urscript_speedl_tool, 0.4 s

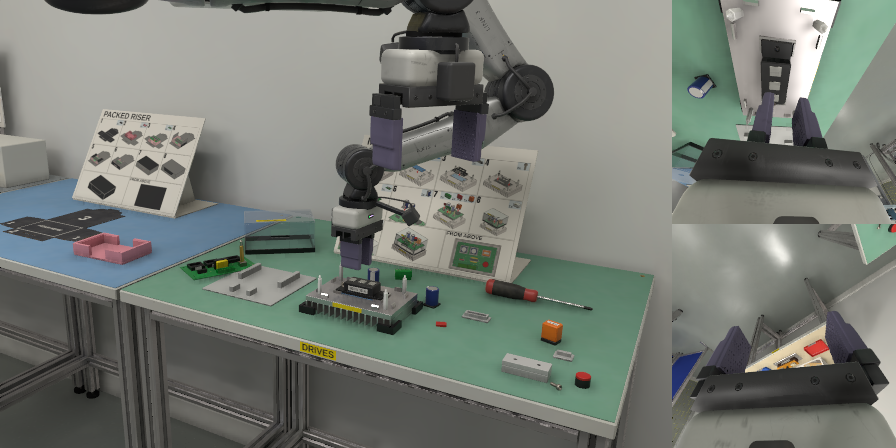R 98 117 679, 0 100 0, 86 0 50, 94. L 42 396 1133, -1 100 -2, -56 -2 -83, 26. Base. Camera 1349, 0 28 96, 100 -1 0

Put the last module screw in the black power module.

speedl(in_tool([0.000, 0.000, 0.000, 0.00, 0.00, 0.00]), a=5) # right
rq_move(0) # right
speedl(in_tool([0.275, 0.051, -0.002, 0.02, -0.01, 0.44]), a=5) # left
rq_move(185) # left
set_base([0.000, 0.000, 0.000])
